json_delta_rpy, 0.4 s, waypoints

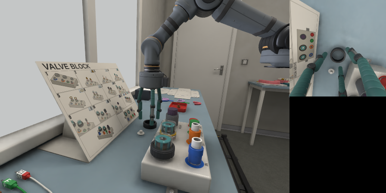R 634 -29 38, -1 1 -100, -60 -80 0, 75. Camera 496 542 269, 27 -94 -22, -96 -28 3

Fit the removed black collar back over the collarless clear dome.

{"arm": {"position": {"x": -0.6, "y": 0.3, "z": -20.8}}}
